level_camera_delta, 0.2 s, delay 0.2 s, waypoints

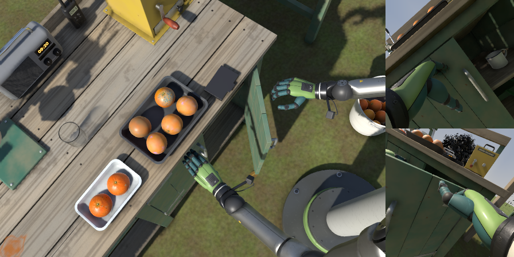R 214 1308 528, -56 83 -2, -79 -53 30, 0, tips 81 79 73, 21 78 125, 4 78 125, -13 78 121, -28 81 109. L -97 1352 302, -45 74 51, 48 68 -56, 96, tips 15 12 123, 22 -106 124, 4 -106 125, -12 -104 122, -28 -104 102. Camera 2027, -9 95 31, 100 9 0

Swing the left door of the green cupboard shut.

R496510500500500500500t500500500i500500500m499500500l500501500 L498502502500500499500t500500500i500499500m500499500r499496499
